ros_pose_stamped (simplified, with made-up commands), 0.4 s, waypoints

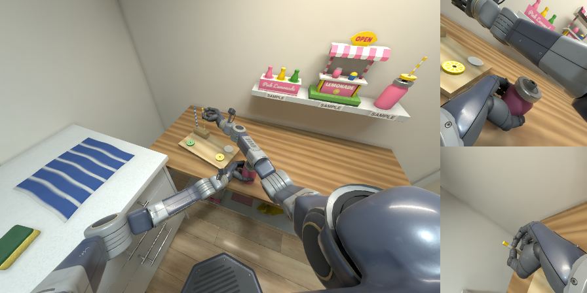R 775 -149 189, 48 88 0, 88 -48 0, 0, tips 18 37 106, 20 53 108, 6 44 69, -10 40 61, -21 39 55. L 425 -281 57, -30 -89 -35, -95 32 0, 57, tips 15 -11 124, 21 -82 126, 4 -84 125, -12 -84 122, -28 -80 109. Base. Head -19 47. Camera 110 -27 640, 65 -22 -73, -32 -95 0
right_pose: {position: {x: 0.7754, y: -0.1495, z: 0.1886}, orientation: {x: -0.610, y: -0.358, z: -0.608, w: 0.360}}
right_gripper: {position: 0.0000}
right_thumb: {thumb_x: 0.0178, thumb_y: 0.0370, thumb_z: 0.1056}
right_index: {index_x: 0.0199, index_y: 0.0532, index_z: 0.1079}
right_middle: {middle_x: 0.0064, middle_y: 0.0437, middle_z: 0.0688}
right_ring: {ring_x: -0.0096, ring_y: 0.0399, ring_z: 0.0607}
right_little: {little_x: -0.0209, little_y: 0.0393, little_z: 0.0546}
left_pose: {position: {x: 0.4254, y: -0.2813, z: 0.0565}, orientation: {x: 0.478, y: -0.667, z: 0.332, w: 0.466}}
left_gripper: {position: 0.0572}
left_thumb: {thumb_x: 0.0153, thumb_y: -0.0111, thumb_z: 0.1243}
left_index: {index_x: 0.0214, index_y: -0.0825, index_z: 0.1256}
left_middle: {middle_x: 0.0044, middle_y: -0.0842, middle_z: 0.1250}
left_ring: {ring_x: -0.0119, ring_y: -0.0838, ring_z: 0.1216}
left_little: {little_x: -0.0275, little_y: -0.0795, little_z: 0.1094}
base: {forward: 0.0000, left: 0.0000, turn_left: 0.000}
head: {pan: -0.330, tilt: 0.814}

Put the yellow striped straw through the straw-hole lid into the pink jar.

right_pose: {position: {x: 0.7470, y: -0.1600, z: 0.2555}, orientation: {x: -0.595, y: -0.377, z: -0.598, w: 0.383}}
right_gripper: {position: 0.0003}
right_thumb: {thumb_x: 0.0186, thumb_y: 0.0477, thumb_z: 0.1003}
right_index: {index_x: 0.0213, index_y: 0.0424, index_z: 0.1010}
right_middle: {middle_x: 0.0064, middle_y: 0.0437, middle_z: 0.0643}
right_ring: {ring_x: -0.0096, ring_y: 0.0405, ring_z: 0.0580}
right_little: {little_x: -0.0211, little_y: 0.0404, little_z: 0.0524}
left_pose: {position: {x: 0.4253, y: -0.2813, z: 0.0564}, orientation: {x: 0.478, y: -0.666, z: 0.331, w: 0.466}}
left_gripper: {position: 0.0423}
left_thumb: {thumb_x: 0.0177, thumb_y: -0.0521, thumb_z: 0.1132}
left_index: {index_x: 0.0201, index_y: -0.0605, index_z: 0.1215}
left_middle: {middle_x: 0.0050, middle_y: -0.0695, middle_z: 0.1223}
left_ring: {ring_x: -0.0115, ring_y: -0.0779, ring_z: 0.1208}
left_little: {little_x: -0.0275, little_y: -0.0794, little_z: 0.1094}
base: {forward: 0.0000, left: -0.0001, turn_left: 0.001}
